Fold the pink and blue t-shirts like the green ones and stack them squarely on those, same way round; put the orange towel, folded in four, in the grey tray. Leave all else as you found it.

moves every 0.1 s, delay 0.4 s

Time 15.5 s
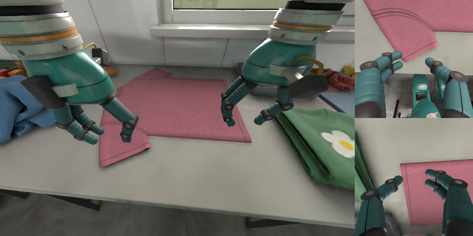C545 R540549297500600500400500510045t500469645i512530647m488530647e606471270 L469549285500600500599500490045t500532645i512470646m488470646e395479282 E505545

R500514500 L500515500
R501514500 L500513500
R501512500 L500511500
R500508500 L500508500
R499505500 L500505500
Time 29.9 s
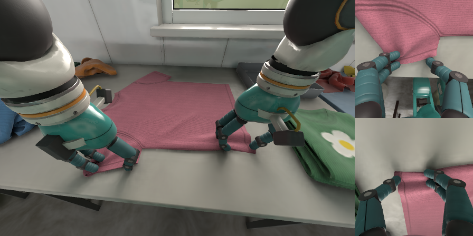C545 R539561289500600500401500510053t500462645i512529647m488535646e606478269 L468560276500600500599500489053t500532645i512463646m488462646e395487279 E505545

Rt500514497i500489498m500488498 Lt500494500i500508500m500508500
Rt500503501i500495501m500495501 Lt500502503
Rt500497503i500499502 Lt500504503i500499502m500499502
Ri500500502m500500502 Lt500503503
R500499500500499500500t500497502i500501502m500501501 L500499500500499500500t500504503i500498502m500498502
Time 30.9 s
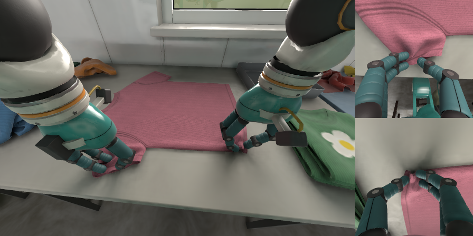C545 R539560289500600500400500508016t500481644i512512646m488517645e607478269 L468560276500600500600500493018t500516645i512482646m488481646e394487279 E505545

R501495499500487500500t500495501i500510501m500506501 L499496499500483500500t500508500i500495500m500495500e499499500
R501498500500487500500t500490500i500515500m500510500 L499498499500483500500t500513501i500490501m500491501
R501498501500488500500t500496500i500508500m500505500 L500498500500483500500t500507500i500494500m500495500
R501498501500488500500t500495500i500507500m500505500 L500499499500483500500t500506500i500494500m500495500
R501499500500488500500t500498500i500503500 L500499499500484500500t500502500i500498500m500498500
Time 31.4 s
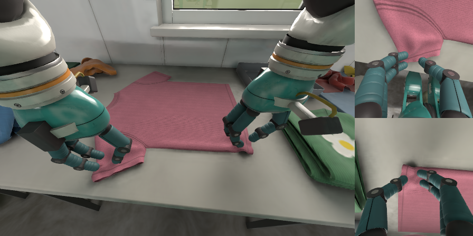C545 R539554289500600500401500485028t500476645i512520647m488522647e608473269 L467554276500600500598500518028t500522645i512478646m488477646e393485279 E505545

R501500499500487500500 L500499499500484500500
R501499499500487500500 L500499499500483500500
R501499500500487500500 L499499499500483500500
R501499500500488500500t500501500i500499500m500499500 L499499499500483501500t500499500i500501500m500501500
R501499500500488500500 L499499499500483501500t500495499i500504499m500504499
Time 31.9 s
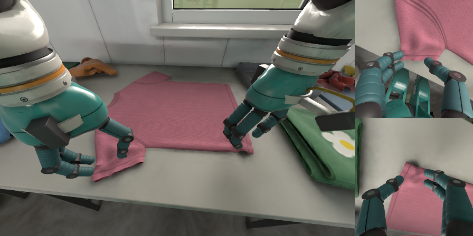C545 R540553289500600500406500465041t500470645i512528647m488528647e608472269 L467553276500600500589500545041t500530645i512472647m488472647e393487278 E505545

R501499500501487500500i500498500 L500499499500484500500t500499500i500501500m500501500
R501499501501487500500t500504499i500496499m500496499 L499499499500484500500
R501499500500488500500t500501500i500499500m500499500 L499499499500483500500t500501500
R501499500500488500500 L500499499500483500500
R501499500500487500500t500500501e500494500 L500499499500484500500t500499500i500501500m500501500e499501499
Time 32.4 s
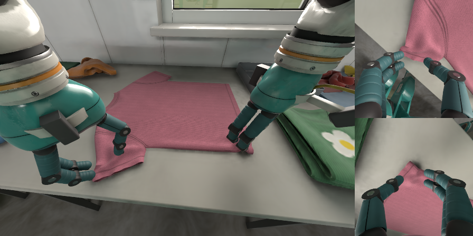C545 R541553289500600500419500441039t500471645i512527647m488527647e608471269 L467553275500600500569500573036t500527645i512474646m488474646e392489277 E505545

R501499500500487500500 L499499499500484500500t500496499i500504499m500504499
R501499500500488500500t500501500i500498500m500499500 L499499499500483500500t500500501i500501500m500501500
R501499500500488500500i500499500 L499499499500483500500t500497500i500503500m500503500
R501498500500487500500t500501500 L500499499500483500500t500500501i500500501m500500501
R501498500500487500500m500499500 L500499499500483500500
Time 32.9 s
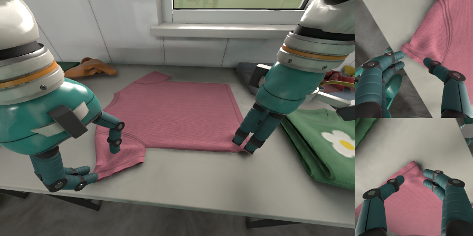C545 R541552289500600500433500425037t500473646i512526647m488526647e608469269 L467552275500600500545500589035t500527645i512474646m488474646e392491276 E505545

R501499500500487500500t500502500i500498500 L500499499500483500500
R501499500500488500500t500501500i500499500m500499500 L499499498500484500500
R501499500500488500500t500501500m500499500 L500499499500484500500t500499500i500501500m500501500
R501499500500487500500 L500499499500483500500
R501499500500487500500t500501500i500499500m500499500 L499499499500483500500
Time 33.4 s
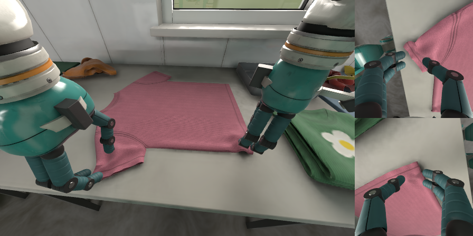C545 R542552289500600500455500411033t500474646i512524647m488525646e608467269 L466552274500600500511500599034t500526646i512475647m488475647e391493274 E505545

R501499500500488500500 L499499499500483500500
R501499500500488500500m500499500 L500499499500484500500t500499500i500501500m500501500
R501499500500489500500 L500499499500486500500e500501500
R501499500500491500500 L499499500500488500500
R501500500500494500500 L499500500500492500500
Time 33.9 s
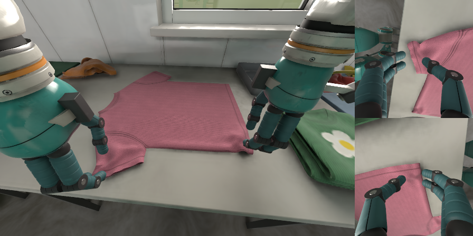C545 R542551289500600500477500403031t500475646i512523647m488524646e609466269 L466551273500600500480500598032t500525646i512476647m488476647e391496273 E505545

R501500500500497500500 L500500499500495500500
hold
R500500500 L500500500
hold
hold
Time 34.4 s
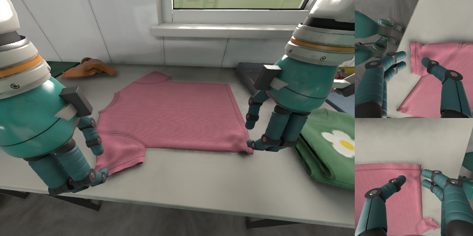C545 R543551289500600500489500401031t500475646i512523647m488524646e609466269 L466551273500600500464500593030t500524646i512477647m488477647e391496272 E505545

R500501501 L500501501
R500502501t500501500 L499502503
R499505501m500499500 L499505505500499500500
R499507502 L498507506500497501500
R499509502 L498510507500497500500
R499511502 L498511508501497500500
R499513501 L498512506
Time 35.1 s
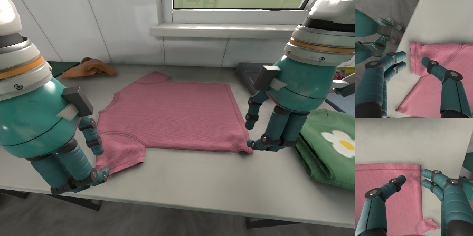C545 R543552289500600500489500401030t500476645i512523647m488523646e609466269 L466552274500600500463500593030t500524646i512477647m488477647e391496272 E505545

R500513501e497505501 L499512503500499500500
R500512501e498504501 L500511501
R500510500e499505500 L501509500
R500509499e500505500 L500508500
R500505500 L500504500
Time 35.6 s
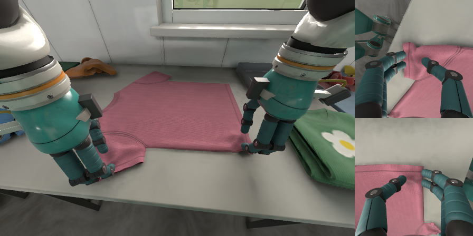C545 R542557290500600499489499401030t500476645i512523647m488523646e607470270 L465557277500600500459500591030t500524646i512477647m488477647e390499270 E505545

R500503500
Rt500499500
hold
hold
Lt500499500
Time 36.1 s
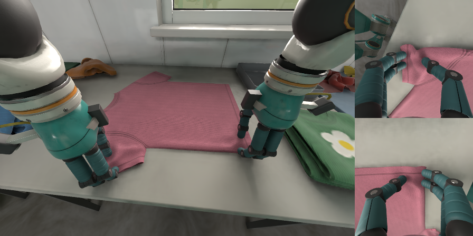C545 R542561290500600500489500401029t500477645i512523646m488523646e606471270 L465560278500600500459500591029t500524646i512478646m488477646e390500270 E505545

Rt500502500i500498500m500498500 Lt500497499i500502500m500502500
Rt500508498i500494498m500494498 L499503501t500493498i500505499m500505499
R500502501t500513496i500489497m500490497 Lt500489497i500508498m500508498
Rt500513496i500490497m500490497 Li500507498m500507498
Rt500507498i500494499m500494499
Rt500501501i500498501m500498501 Lt500499501i500501501m500501501
Rt500498502i500500501m500500501 Lt500501501
Rt500496502i500502501m500502501 Lt500503501i500499501m500498501
R501501501t500494503i500505502m500505502 L500502501t500505501i500497501m500497501
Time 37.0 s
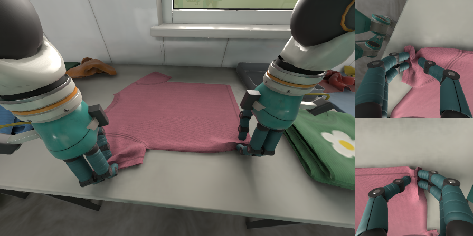C545 R542561290500600500489500401007t500489641i512513644m488513644e606472270 L465561278500600500459500591012t500514643i512485644m488485644e390500269 E505545

Rt500492503i500507502m500507502 Lt500506502i500495502m500495502
Rt500492503i500506502 Lt500505502i500495502
Rt500492502i500505501m500504501 L500502500t500505502i500495502m500495502
Rt500494502i500503501m500501501 Lt500502501i500497501m500497501
R500502501i500502501 Li500498501m500498501
Rt500499501i500499501m500498500 L499503500i500498501m500498501
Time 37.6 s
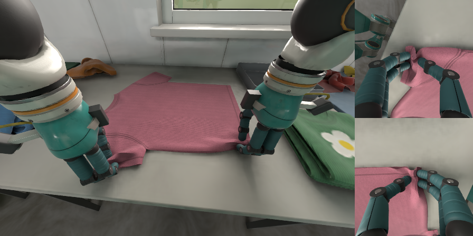C545 R542561291500600500489500401016t500484644i512517646m488518646e606472270 L465561278500600500459500591017t500518645i512484645m488484645e390500270 E505545

Rt500504499i500496499m500496499 L499503501t500495499i500502500m500502500
R500503501t500511496i500492497m500491497 Lt500490496i500507498m500507498
R500503501t500514495i500490496m500489496 Lt500486495i500510497m500510497
Rt500509497i500493498m500493498
Rt500502500i500497500m500498500 Lt500496499i500503499m500504499
Lt500499500i500502500m500502500
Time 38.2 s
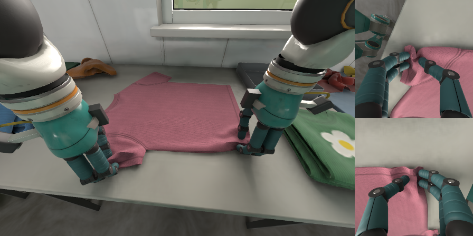C545 R542561291500600500489500401007t500489643i512513645m488513645e606472270 L465561278500600500459500591008t500512643i512487645m488487645e390500270 E505545

R500500501t500499501i500500501 Lt500500501i500501501m500501501
Rt500506498i500495499m500495499 L499501501t500493498i500506499m500506499
R500501502t500514493i500488495m500488495 L499501502t500484492i500513495m500513495
R500501503t500518490i500485493m500485493 L499501502t500482490i500515493m500515493
Rt500518490i500485493m500485493 L499501502t500482490i500515493m500515493
R501501502i500486494 L499501502
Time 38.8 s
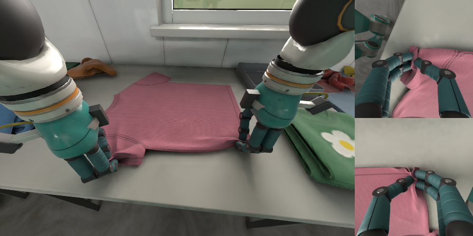C545 R542561291500600500489500401000t500492642i512510645m488509644e606472270 L465561278500600500459500591000t500508642i512491644m488491644e390500269 E505545

hold
hold
hold
Ri500485493
R500500500 L500500500
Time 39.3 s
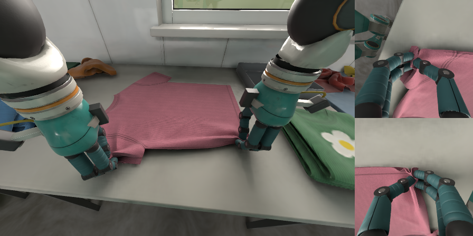C545 R543561292500600500489500401000t500495642i512508644m488508644e606472270 L464561279500600500459500591000t500506642i512492644m488492644e390500269 E505545

L500497500
R500498501 L500491502500501500500
R500497501 L500485503
R500496502499499501500 L500480505499503500500
R500495503498499501500 L501478509498505499500
R500494504497500500500 L502478513498506499500
R500494505497500500500 L502479515498507499500
R501494506496500500500 L501480518498509499500
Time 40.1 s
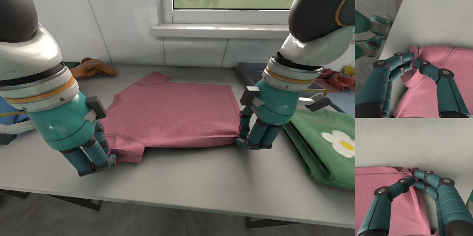C545 R543560292500600499490499401000t500495642i512508644m488508644e606471270 L464555280500600500461500592000t500506642i512492644m488493644e390496271 E505545

R501495507496500500500 L501482520498510499500i500515493
R501496507495500501500 L502485522497510499500
R501496507495500501500 L503487523497511499500
R501496508495500500500 L503488524497512499500
R500497509495500500500 L502490525497512499500
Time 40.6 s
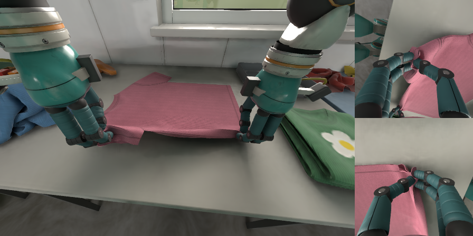C545 R543557295499600493490493401000t500495642i512508644m488508644e605469271 L465544289502600496476504597000t500506642i512492644m488493644e391489276 E505545

R500498509495500500500 L502493525497512499500
R501497509494500500500 L503494526497513499500
R501497509494500501500 L503496526497513499500
R501498509495500501500 L503498527497513498500
R501499508495500501500 L503501527497513498500
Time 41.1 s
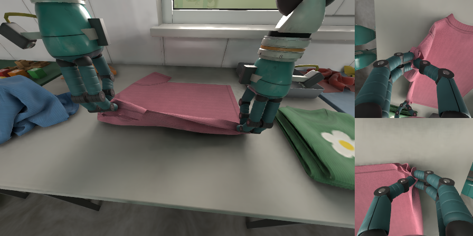C545 R543555299498599484490484402000t500495642i512508644m488508644e603470273 L466538301502599490495510599000t500506642i512492644m488493644e396484281 E505545

R501500508494500500500 L503503526498513499500
R501500509494500500500 L502505526498513499500
R501500509495500500500 L502507526497513499500
R501501508495500501500 L503509526497513499500
R500502508495500501500 L503512524498512499500
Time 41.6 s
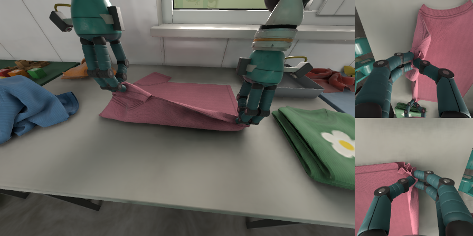C545 R544554303497596474490474404000t500495642i512508644m488508644e599471275 L468537315502599483520516597000t500506642i512492644m488493644e404483286 E505545

R501502508495500500500 L503514522498511499500
R500502507496500500500 L502517521498510499500
R500504506496500500500 L502519519499509499500
R501505504497500500500 L502521515499508499500
R501505504498500500500 L501523511499506499500
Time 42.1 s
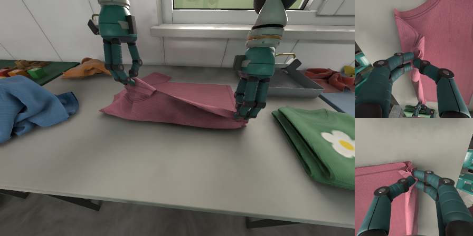C545 R544554308496593463490463408000t500495642i512508644m488508644e593474278 L470542329499597477544521587000t500506642i512492644m488493644e416483291 E505545

R500504502 L501521507
R500503501499500500500 L500517504500502500500
R500502501 L500511501
L500506500
R500501500 L500503500
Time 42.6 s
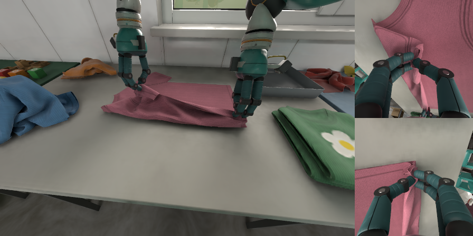C545 R544556310496591458491458410000t500495642i512508644m488508644e589477279 L470554337498597474554523581000t500506642i512492644m488493644e427487293 E505545

hold
hold
hold
L500500499
R500500499 L500500498
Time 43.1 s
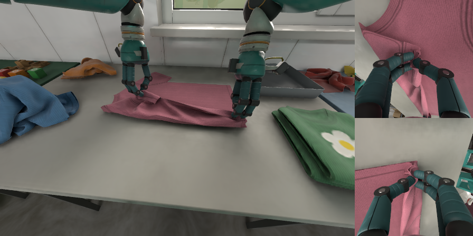C545 R544557311496591458491458410000t500495642i512508644m488508644e588478279 L471557337497597474555523580000t500506642i512492644m488493644e428488293 E505545

R500500498e501496501 L499500496
R500500497 L499500493
R499500497 L499501491
R500500497 L499500491
R500500497 L499500491
R500500497 L500501492
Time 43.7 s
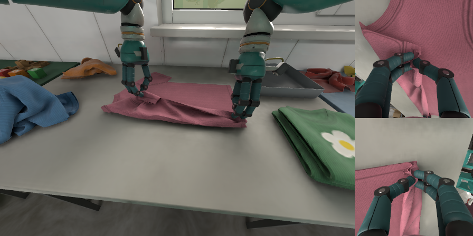C545 R544557310496591458491458410000t500495642i512508644m488508644e589476279 L470557336497597474555523580000t500506642i512492644m488493644e426488292 E505545

L500501495
R500501498 L500500497
hold
hold
hold
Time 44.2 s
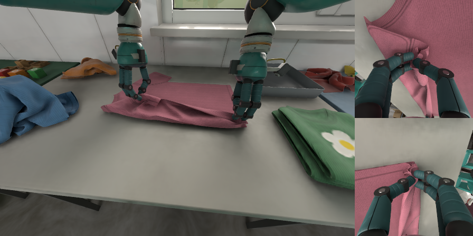C545 R544557308496591458490458410000t500495642i512508644m488508644e590476279 L470557331497597475555523580000t500506642i512492644m488493644e422489291 E505545

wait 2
R500499502t500516491i500486494m500486494 L500500501t500484491i500515494m500514494
R500498503t500508496i500493497m500492497 L501499502t500492496i500508497m500507497
R500498503t500493502i500505501m500505501 L502498503t500507501i500495501m500494501
R500499503t500489503i500508502m500508502 L502498503t500511503i500492502m500491502
R500499503t500480503i500516502m500516502 L501499503t500519503i500484502m500483502
R500498503t500485502 L501499503t500514503m500487502
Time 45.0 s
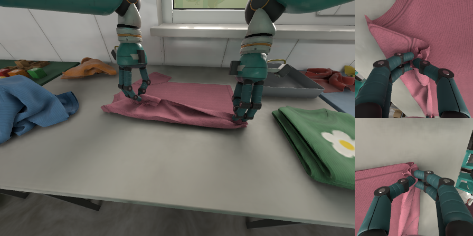C545 R544557309496591458490458410000t500494642i512508645m488508644e590476279 L470557331497597474555523580000t500506642i512492645m488493644e422489291 E505545

Rt500492501i500508501m500508501 Lt500508501i500492501m500492501
Ri500502500 Lt500502500i500498500m500498500
hold
hold
R501499502501500500500 L500498502501500500500
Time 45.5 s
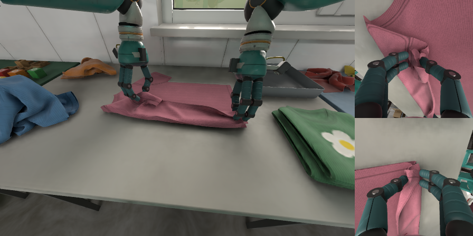C545 R544556310496591458491458410029t500476645i512522647m488522647e589476279 L471556333497597474555523580028t500524646i512478647m488478647e424489292 E505545

R501497505503500500500 L501496505502500500500
R501493509505500500500 L503492511503500499500
R501490512507500499500 L504489515505500499500
R501486515509500499500 L503485516506500500500
R501483516510500499500 L502483515507500500500
R502480516511500499500 L501481512507500499500
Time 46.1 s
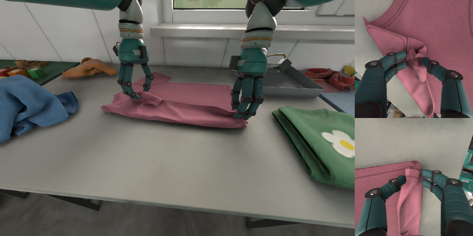C545 R545554312496592462491461408031t500475646i512523647m488523647e590475279 L471554335498597477556521581030t500524645i512477647m488477646e424487292 E505545

R501478515512500499500 L500479509507500499500
R502477515513500499500e508479497 L499478508507500499500
R501479515512500499500e507480497 L499479507506500499500
R501480514510500499500 L499480507506500499500
R501484511509500499500 L499485506505500500500
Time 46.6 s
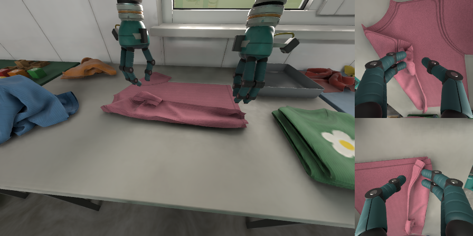C545 R545545321498598480490480403031t500475646i512523647m488523647e593467278 L472545342499599489556510583030t500524645i512477647m488477646e423482293 E505545

R501487509507500499500 L500488505504500500500
R501493505504500500500 L500493502
R501497502 L499497501
hold
hold
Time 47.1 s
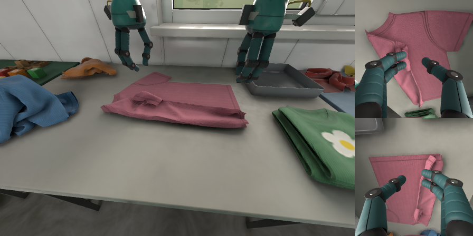C545 R546535328500600499490499401031t500475646i512523647m488523647e596459277 L472535346500600500556500583030t500524645i512477647m488477646e419477293 E505545

L500500500
hold
R499501498501500500500 L500501498502499500500
R499503495503500500500i500501500m500501500 L500502496503498499500t500501500i500498500m500498500
R500505491506500499500 L500504492506496498500
R501506487508500499500t500499500i500502500m500502500 L500506488508495497500t500502500i500497500m500497500
R500507484510501499500 L499508486510493497500t500502500
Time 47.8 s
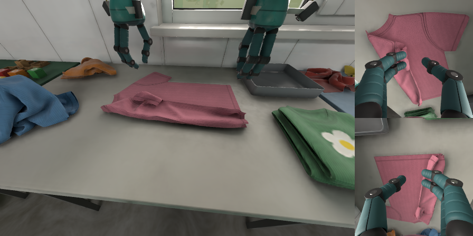C545 R546534329500600500490500401031t500475646i512523647m488523647e597459277 L472534346500600500556500583030t500524645i512477647m488477646e418477293 E505545

R499508482511501499500t500498500i500502500 L499508484512492497500t500503500i500497500m500497500
R499509481511500499500 L499509483512492497500i500498500m500498500
R499510480511500499500t500498500i500502500m500502500 L499509483512492496500t500503500i500498500m500498500
R499509480512500499500i500501500 L499509483512492496500
R499509480512500499500t500498500i500502500m500502500 L499509483512492497500t500503500i500497500m500497500
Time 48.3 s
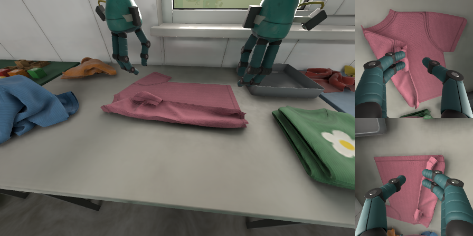C545 R546537323502599514489514402033t500475646i512525647m488525647e604458273 L472537341503599515547485587035t500526645i512474647m488474647e407480289 E505545

R500509481511500499500i500501500e506506495 L500510483512492497500t500502500
R500511482511500499500i500501500e504508497 L500511484512492496500
R499513487509500499500t500499500 L500514489509494497500t500501500
R499517492506500500500 L500520492506496498500
R500517498503500500500 L500522497503498499500
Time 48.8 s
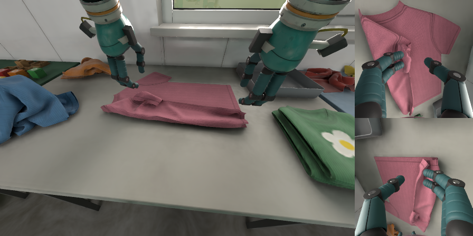C545 R546543312504593537490538408038t500472646i512527647m488527647e609461269 L471543332505591540530460587043t500531645i512471647m488471647e398486282 E505545

R500517501 L500522500
R500512502 L500516502
R500508501 L500510501
L500504500
hold
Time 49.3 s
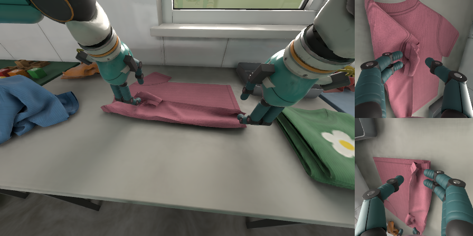C545 R545550308505588547491547412039t500471646i512528647m488527647e609468269 L471551328505587550523451584044t500532645i512470647m488470647e397494278 E505545

hold
hold
R500500501 L500500501
R501500502 L500500502
R501501505 L501500503
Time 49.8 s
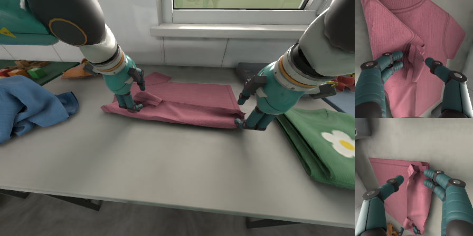C545 R545553308505588547491547412040t500471646i512528647m488527647e608469269 L471555329505587549523451584044t500532645i512470647m488470647e397496277 E505545

R501501507 L501500504
R500501508 L501500505
R500501508 L502499506
R501501509 L502499506
R501501509 L502500505
R500502509 L501500506
